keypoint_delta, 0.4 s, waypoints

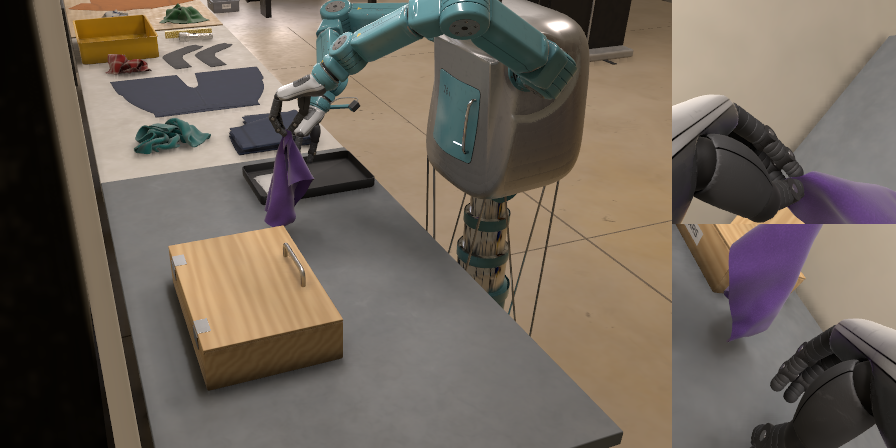R -85 758 1709, -8 99 -10, -65 -13 -75, 33, tips 15 23 125, 21 71 126, 4 71 126. L -109 598 1515, -18 98 -2, 98 18 10, 0, tips 15 -42 122, 21 -55 124, 4 -54 124. Base. Camera 1736, 0 48 87, 100 0 0

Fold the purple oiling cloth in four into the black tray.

R500500508504501508491497488t500494500i500506500m500506500 L523486499502500500503501497t502488495i499509496m500503499
